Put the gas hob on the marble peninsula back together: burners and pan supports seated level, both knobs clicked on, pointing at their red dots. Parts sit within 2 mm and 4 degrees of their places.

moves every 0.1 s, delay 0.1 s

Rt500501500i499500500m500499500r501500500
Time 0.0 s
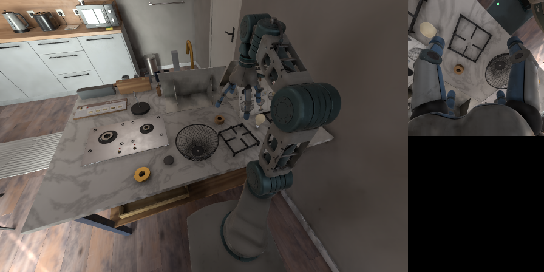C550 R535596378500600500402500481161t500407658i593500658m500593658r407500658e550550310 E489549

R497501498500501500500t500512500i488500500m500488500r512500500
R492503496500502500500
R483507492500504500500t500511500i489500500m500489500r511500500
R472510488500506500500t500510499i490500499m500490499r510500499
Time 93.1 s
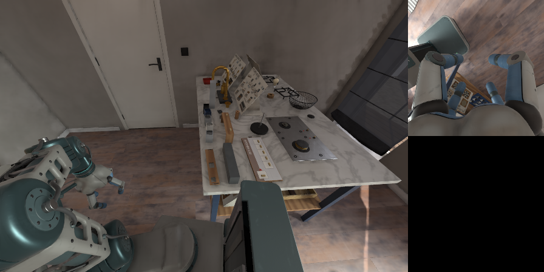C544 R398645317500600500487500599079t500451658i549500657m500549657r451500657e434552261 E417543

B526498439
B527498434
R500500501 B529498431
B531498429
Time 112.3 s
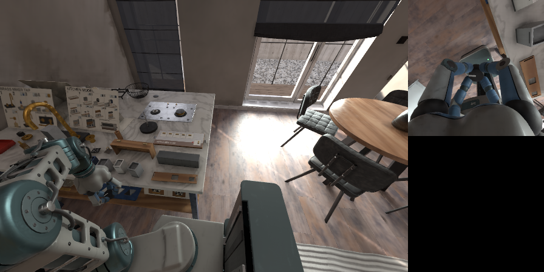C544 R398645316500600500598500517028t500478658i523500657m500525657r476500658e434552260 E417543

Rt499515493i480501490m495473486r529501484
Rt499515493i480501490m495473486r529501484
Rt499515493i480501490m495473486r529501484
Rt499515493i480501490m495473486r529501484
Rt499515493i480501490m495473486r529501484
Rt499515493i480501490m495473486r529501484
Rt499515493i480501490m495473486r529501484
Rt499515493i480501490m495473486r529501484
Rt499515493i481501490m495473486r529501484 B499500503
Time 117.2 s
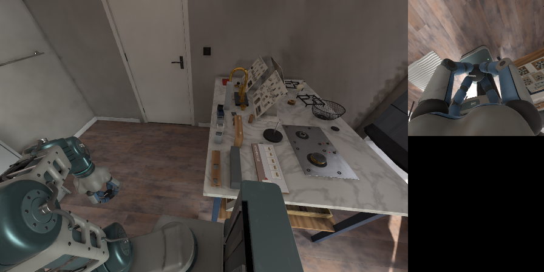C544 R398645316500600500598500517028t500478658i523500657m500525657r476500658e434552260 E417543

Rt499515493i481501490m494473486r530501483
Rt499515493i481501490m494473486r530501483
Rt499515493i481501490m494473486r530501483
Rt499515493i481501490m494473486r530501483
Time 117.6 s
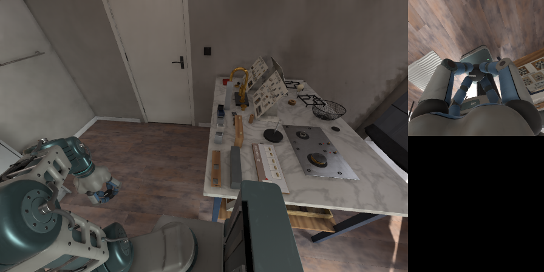C544 R398645316500600500598500517028t500478658i523500657m500525657r476500658e434552260 E417543

Rt499515493i481501490m494473486r530501483
Rt499515493i481501490m494473486r530501483
Rt499515493i481501490m494473486r530501483
Rt499515493i481501490m494473486r530501483 B499500500
Rt499515493i481501490m494473486r530501483 B495500500
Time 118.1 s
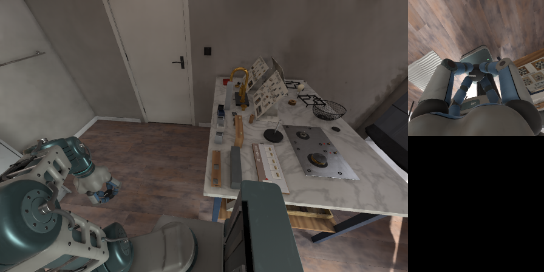C544 R398645316500600500598500517028t500478658i523500657m500525657r476500658e434552260 E417543

Rt499515493i481501490m494473486r530501483 B488500500
Rt499515493i481501491m494473486r530501483 B481500498
Rt499515493i481501491m494473486r530501483 B474500495
Rt499515493i481501490m494473486r530501483 B467501493
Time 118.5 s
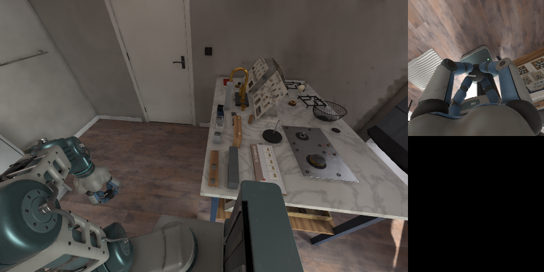C544 R398645316500600500598500517028t500478658i523500657m500525657r476500658e434552260 E417543

Rt499515493i481501490m494473486r530501483 B461501492
Rt499515493i481501490m494473486r530501483 B456501494
Rt499515493i481501490m494473486r530501483 B450501496
Rt499515493i481501490m494473486r530501483 B445501497
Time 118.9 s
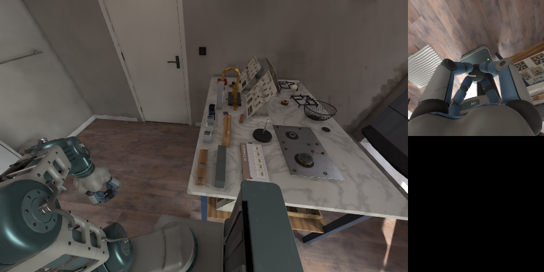C544 R398645316500600500598500517028t500478658i523500657m500525657r476500658e434552260 E417543

Rt499515493i481501491m494473486r530501483 B441502497
Rt499515493i481501491m494473486r530501483 B438502498
Rt499515493i481501491m494473486r530501483 B435502501
Rt499515493i481501490m494473486r530501483 B432501503
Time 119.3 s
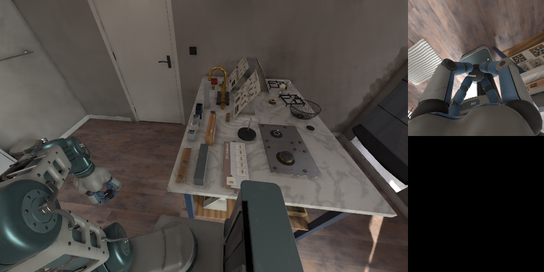C544 R398645316500600500598500517028t500478658i523500657m500525657r476500658e434552260 E417543

Rt499515493i481501490m494473486r530501483 B431501504
Rt499515493i481501490m494473486r530501483 B430501504
Rt499515493i481501490m494473486r530501483 B430501504
Rt499515493i481501490m494473486r530501483 B431501505
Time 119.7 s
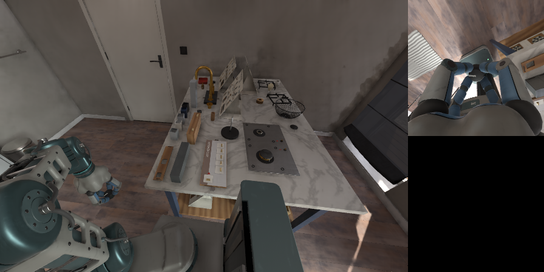C544 R398645316500600500598500517028t500478658i523500657m500525657r476500658e434552260 E417543

Rt499515493i482501491m494473486r530501483 B433501505
Rt499515493i482501491m494473486r530501483 B435500505
Rt499515493i482501491m494473486r530501483 B437500505
Rt499515493i481501490m494473486r530501483 B440500503
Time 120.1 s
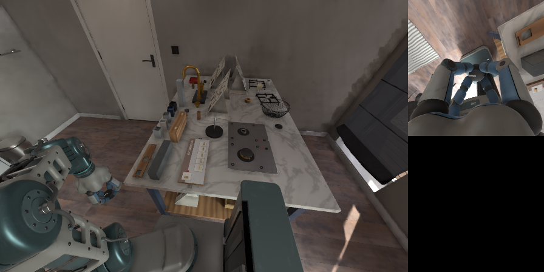C544 R398645316500600500598500517028t500478658i523500657m500525657r476500658e430552261 E417543

Rt499515493i481501490m494474486r530501483 B445501502
Rt499515493i482501491m494474486r530501483 B450501502
Rt499515493i482501491m494473486r530501483 B455500503
Rt499515492i482501490m494473486r530501482 B460500504
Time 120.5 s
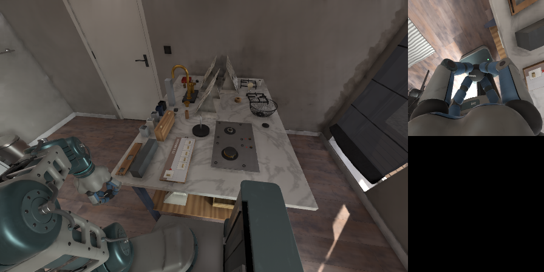C544 R398645316500600500598500517028t500478658i523500657m500525657r476500658e431552261 E417543

Rt499515492i482501490m494474486r530501482 B466500502
Rt499515493i482501491m494473486r530501483 B473500500
Rt499515493i482501491m494473486r530501483 B480500500
Rt499515494i482501491m494473486r530501483 B487500500
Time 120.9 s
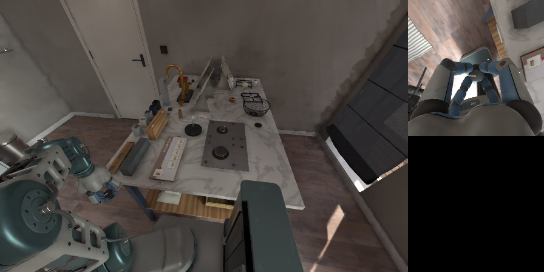C544 R398645316500600500598500517028t500478657i523500657m500525657r476500658e432552261 E417543

Rt499515493i482501491m494473486r530501483 B494500500
Rt499515493i482501491m494473486r530501483
Rt499515493i482501491m494474486r530501483
Rt499515493i482501491m494473486r530501483
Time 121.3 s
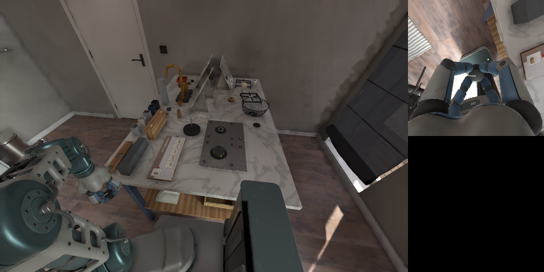C544 R398645316500600500598500517028t500478657i523500657m500525657r476500658e434552260 E417543

Rt499515493i482501491m494473486r530501483
Rt499515493i482501491m494473486r530501483
Rt499515493i482501491m494473486r530501483
Rt499515493i482501491m494473486r530501483
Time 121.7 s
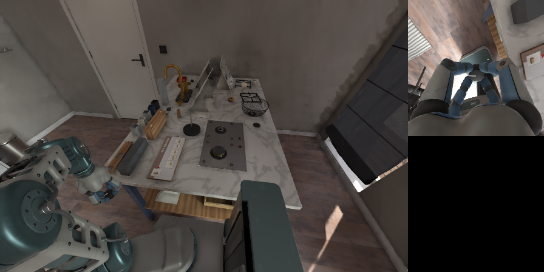C544 R398645316500600500598500517028t500478658i523500657m500525657r476500658e434552260 E417543

Rt499515493i482501491m494473486r530501483
Rt499515493i482501491m494473486r530501483
Rt499515493i482501491m494473486r530501483
R502500501t499515493i482501491m494473486r530501483
R506500503500501500500t499515493i482501491m494473486r530501482
R513500508500503500500t499515493i482501491m494473486r530501482
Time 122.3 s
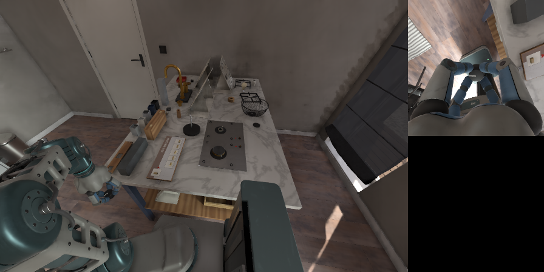C544 R398645317500600500598500517028t500478658i523500657m500525657r476500658e434552260 E417543

R524500514500505500500t499515493i482501491m494473486r530501482
R534501521500506500500t499515493i482501491m494473486r530501482
R544501526500508500500t499515493i482501491m494473486r530501482
R551501530500510500500t499515493i481501490m494473485r531501482
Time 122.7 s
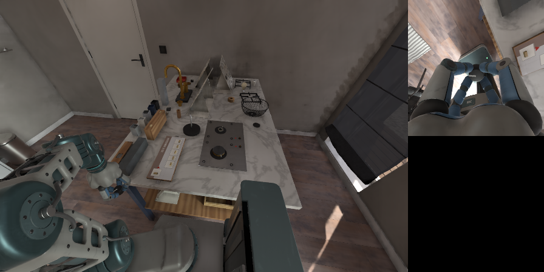C544 R408645322500600500599500511028t500478658i523500657m500525657r476500658e434552261 E417543

R554502532500510499500t499518491i478501488m494469483r534501479
R555502532500510499500t499520490i474501486m494466480r537501476
R555501532500510499500t499521489i472501484m494465478r539501474
R554501532500510499500t499521489i473501484m494465478r539501474
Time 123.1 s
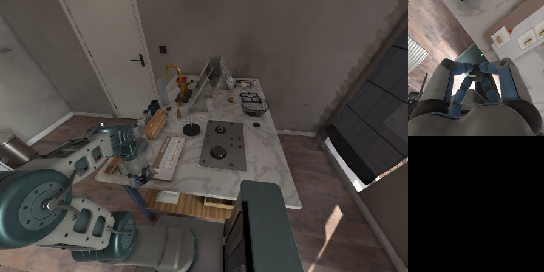C544 R434646338499600500600501494028t500479657i523500657m500525657r476500658e431552274 E417543

R554501532500510500500t499521489i473501484m494465478r537501475
R555502532500511500500t499521489i473501484m494466479r536501477
R555502532500510499500t499519490i476501486m494469482r533501479
R554501532501510499500t499521489i473501484m494466479r537501476
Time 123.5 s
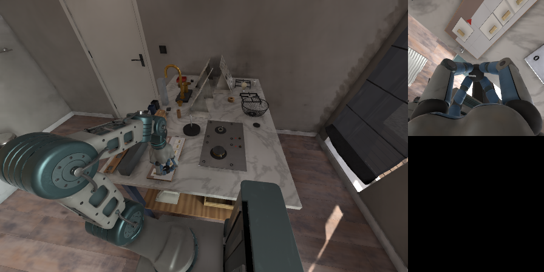C544 R455647350499600499598501481028t500479657i523500656m500525657r476500658e434552288 E417543

R554501532501510499500t499521489i473501484m494465479r538501475
R554502531500510499500t499521489i473501484m494465479r538501475
R554502532500510499500t499521489i473501484m494466479r537501476
R554501532501510500500t499521489i473501484m494466479r536501476
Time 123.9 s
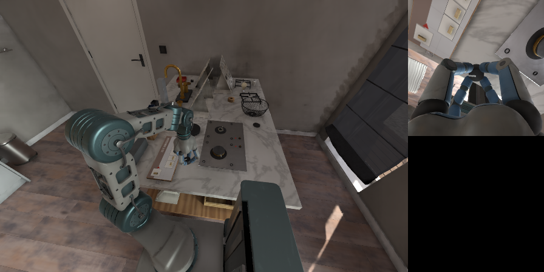C544 R481647365500600499593500464028t500479657i523500656m500525657r476500658e449554312 E417543

R554501532501511500500t499521489i473501484m494466479r536501476
R555502532501511499500t499521489i473501484m494466479r537501476
R554502532501510499500t499521489i473501484m494466479r537501475
R554501532501510499500t499521489i473501484m494466479r537501476
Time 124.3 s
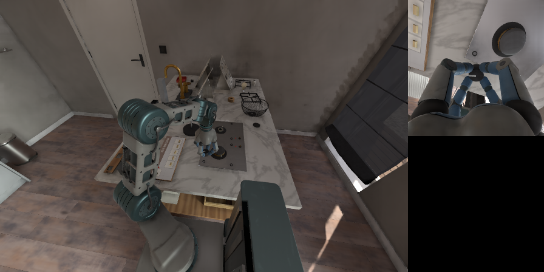C544 R505648380500600499587500450028t500479657i523500656m500525657r476500658e466560328 E417543

R554501532501510500500t499521489i473501484m494466479r537501476
R554502532501510500500t499521489i473501484m494466479r537501476
R554502532501510499500t499521489i473501484m494466479r537501476
R552501531501510499500t499521489i473501484m494466479r537501476
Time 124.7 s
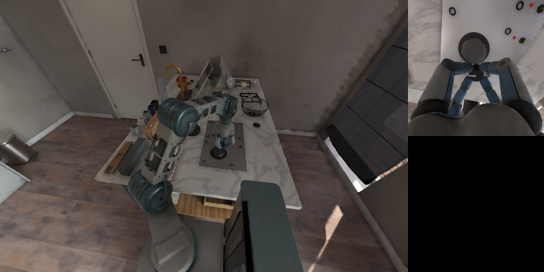C544 R529649393499600499578500437028t500479657i523500656m500525657r476500658e485569343 E417543

R548501529501509500500t499521489i473501484m494466479r537501476
R544501526501508500500t499521489i473501484m494466479r537501476
R536501522501507499500t499521489i473501484m494466479r537501476
R527502517501505499500t499521489i473501484m494466479r537501476
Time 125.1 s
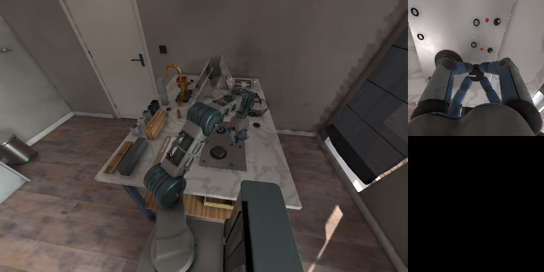C544 R547649404499600499570500428028t500479657i523500656m500525657r476500658e500577351 E417543

R517507512501503500500t499521489i473501484m494466479r537501476
R510511507501502500500t499520490i474501485m494466480r536501477
R504511503t499518491i477501487m493469482r533501479
R500508501t499514494i483501492m493475487r529501484
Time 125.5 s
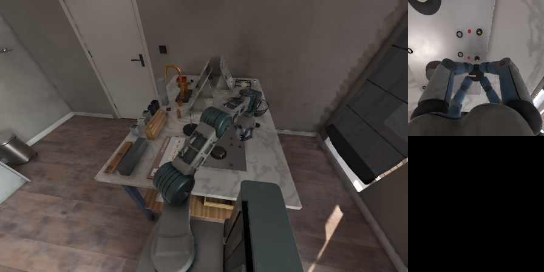C544 R556653410499600499565500424028t500479657i523500656m500525657r476500658e509585356 E417543

R500504500t499514493i483501491m493474486r530501482
Rt499514494i483501491m493473486r531501482
Rt499514493i482501491m493473486r531501482
Rt499515493i482501491m493473486r531501482
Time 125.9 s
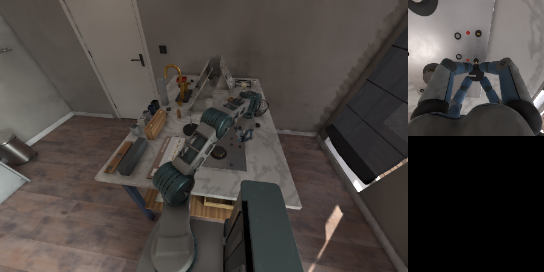C544 R557655410500600500566500424028t500478657i523500657m500525657r476500658e509585356 E417543

Rt499515493i482501491m493473486r531501482
Rt499515494i482501491m493473486r531501482
R499501500t499515494i482501491m493473486r531501482
R499505500t499515493i482501491m493473486r531501482
R500511500500499500500t499515493i482501491m493474486r531501482
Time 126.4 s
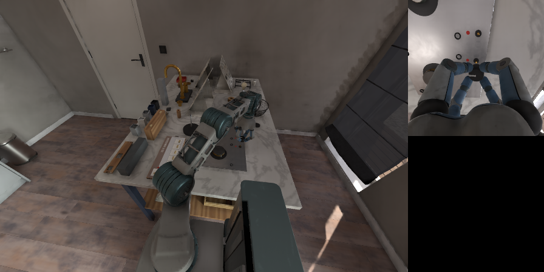C544 R557655410500600500566500424028t500478658i523500657m500525657r476500658e509585356 E417543

R500517500500498500500t499515493i482501491m493474486r531501482
R499520501500498500500t499515493i482501491m493474486r531501482
R499518500t499515493i482501491m493473486r531501482
R500514500t499515493i482501491m493474486r531501482
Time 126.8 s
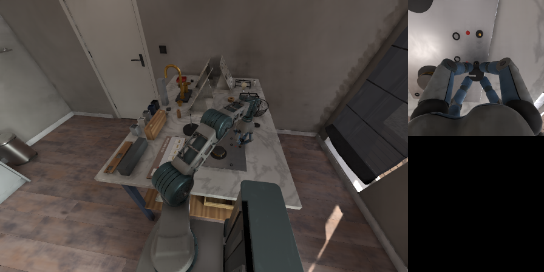C544 R556662410500600500567500426028t500478658i523500657m500525657r476500658e509587357 E417543

R500511500t499515493i482501491m493474486r531501482
R500508500t499515493i482501491m493474486r531501482
R500506500t499515493i482501491m493474486r531501482
R500506500t499515493i482501491m493474486r531501482
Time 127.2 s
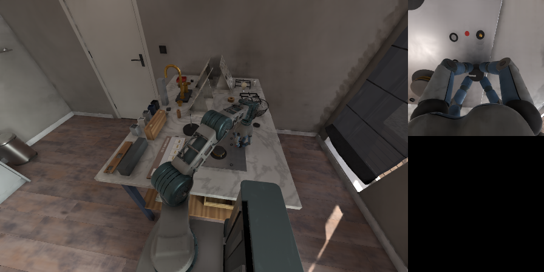C544 R556667410500600500567500426028t500478658i523500657m500525657r476500658e509589357 E417543

R500506500t499515493i482501491m493474486r531501482
R500505500t499515493i482501491m493474486r531501482
Rt499515493i482501491m493474486r531501482
Rt499515492i481501490m493473485r531501481
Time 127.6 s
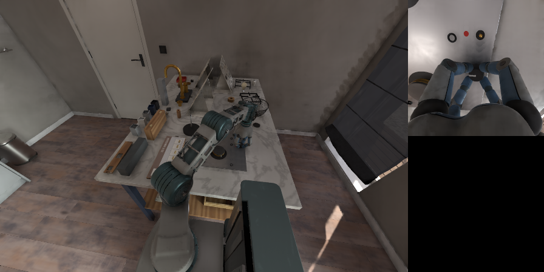C544 R557669410500600500567500426028t500478658i523500657m500525657r476500658e509590358 E417543

Rt499517492i479501489m493470484r534501480
Rt499517492i479501489m493470484r534501480
R500501500t499517492i479501489m493470484r533501479
R500504500t499517492i479501489m493470484r533501480
R500507500t499518491i476501487m493468482r535501478
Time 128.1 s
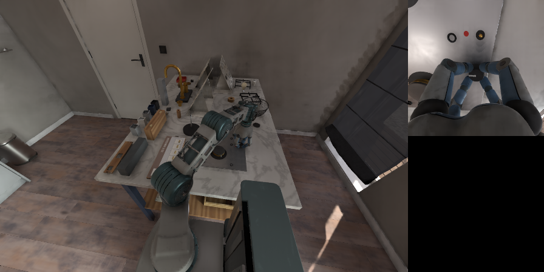C544 R557669410500600500567500426028t500479657i523500657m500525657r476500657e510590358 E417543

R500509500t499521489i473501484m494465478r537501476
R500511500t499521489i473501484m494465479r535501478
Rt499521489i473501484m494466479r535501478
R500509500t500523487i469500481m500466480r534500479
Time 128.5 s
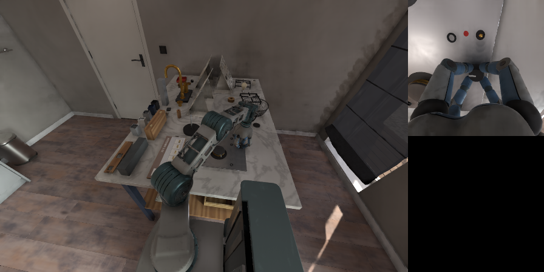C543 R557670411500600500567500426028t500479657i523500656m500525657r476500657e510590358 E417543

R500505500
R500501500
R500498500
R500496500
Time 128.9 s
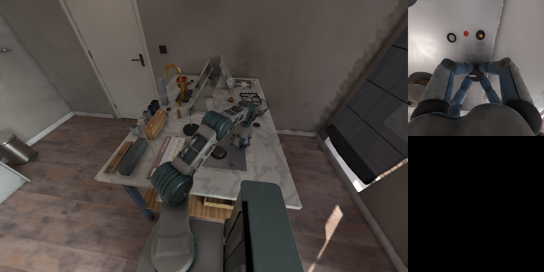C544 R556669410499600500567500426028t500479657i523500656m500525657r476500657e510590358 E417543

Rt500521489i472500484m500468482r531500482
R500496500t500522488i470500482m500466480r534500480
Rm500465479r534500479
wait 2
R500498500t500515493i479500489m500476488r524500488
R500499500t500504499i495500498m500494498r506500498
Rt500498500i502500500m500502500r498500500
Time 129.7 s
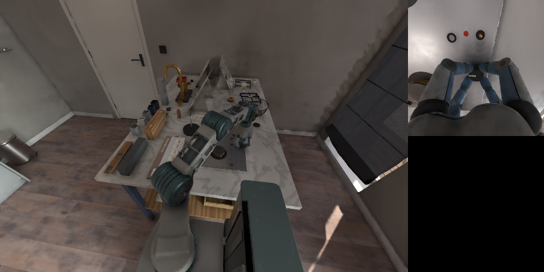C544 R557669410499600500567500426029t500478657i523500657m500526658r476500658e510590358 E417543

Rt500497500i504500500m500504500r497500500
Rt500492499i507500499m500506499r494500499
Rt500486499i512500500m500511499r489500499
Rt500489500i509500501m500507500r491500499
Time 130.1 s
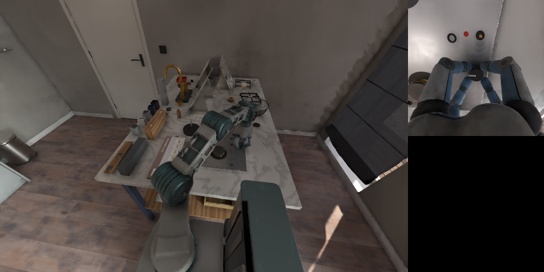C544 R557669410500600500567500426039t500473657i528500656m500531658r471500658e510589358 E417543

Rm500504500r495500500
hold
Rm500499500
R499499499t500497500i504500500m500503500r497500500
R500494498
R501487497
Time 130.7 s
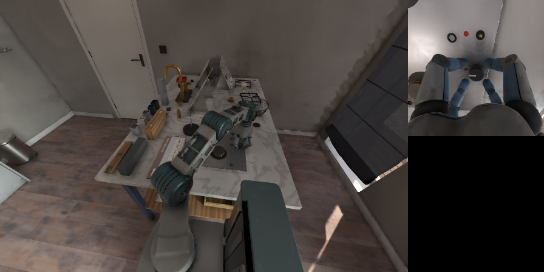C544 R556669410500600500567500426054t500464657i536500657m500536657r464500658e509589357 E417543

R501474497m500501500
R500462498
R496458497500498500500
R490461494500497500500
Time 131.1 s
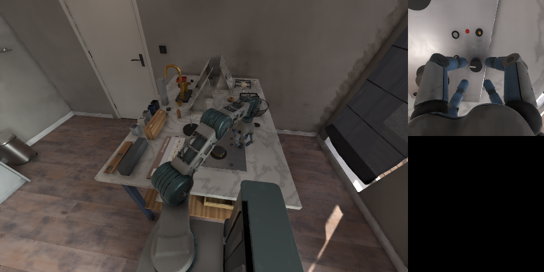C544 R557656409500600500568500426059t500461657i539500657m500539657r461500657e508583355 E417543

R479471488500495500500e478483489
R468483482500492500500e468480485
R456492475499489500500
R449497470499487500500
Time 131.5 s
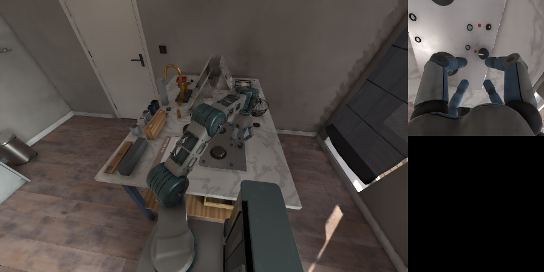C544 R546645403500600501575500433059t500461657i539500657m500539657r461500657e494574348 E417543

R445499468499487500500
R443500467499486500500
R444500467499486500500
R444500468499486500500
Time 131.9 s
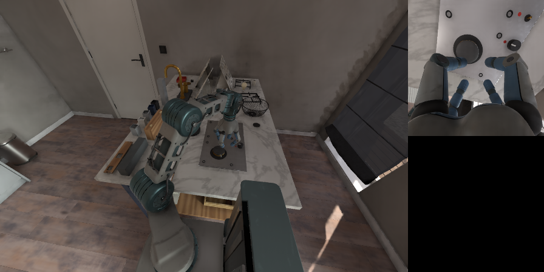C544 R522645389500600501587500450059t500461657i539500657m500539657r461500657e473563333 E417543

R444500468499486501500
R444500468499486501500
R444500467499486500500
R443500467499486500500
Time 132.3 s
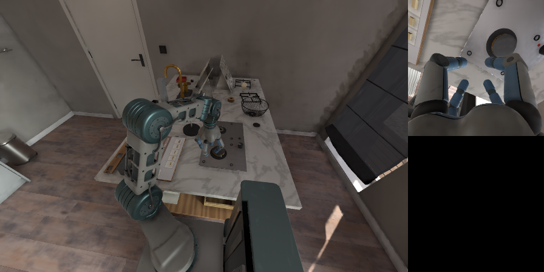C544 R501645377500600501594500467059t500461657i539500657m500539657r461500657e459557322 E417543

R443500468499486500500
R444500468499486501500
R444500468498486501500
R444500468499486500500
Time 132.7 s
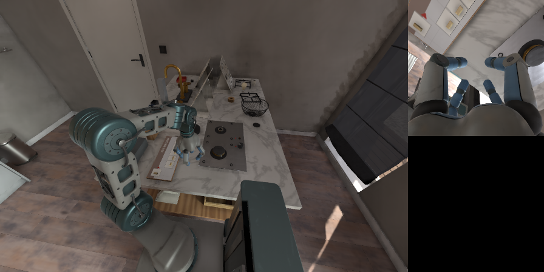C544 R476645362500600501599500488059t500461657i539500657m500539657r461500657e443553303 E417543

R444500468499486500500
R444499467499486501500
R445499468499486501500
R445500469500486500500
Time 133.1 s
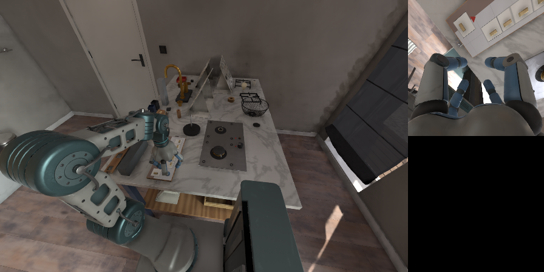C544 R452645348500600500600500509059t500461657i539500657m500539657r461500657e433552284 E417543

R444500468500486500500
R444500468499486501500
R445500469499486501500
R447500470499487501500
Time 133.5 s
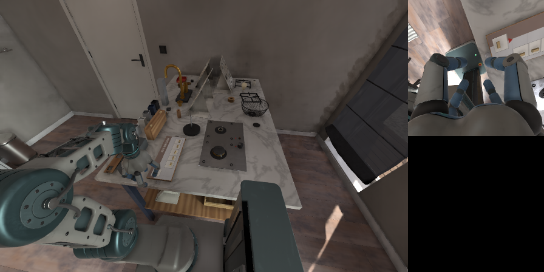C544 R428645334501600501595499530059t500461657i539500657m500539657r461500657e432552267 E417543

R452500472499488501500
R458500476500489501500
R466500481500492501500
R473500485500494501500
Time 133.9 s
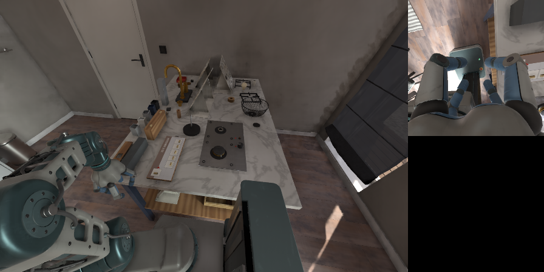C544 R405645321501600500588499548059t500461657i539500657m500539657r461500657e434552261 E417543

R482500490499495501500
R490500495
R496500498500499501500
hold
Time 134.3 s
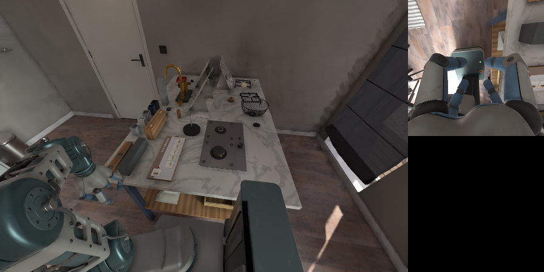C544 R398645317500600500585500553059t500461657i539500657m500539657r461500657e434552261 E417543

R500499500
R500500501500500500500
hold
R500500500 B504500500
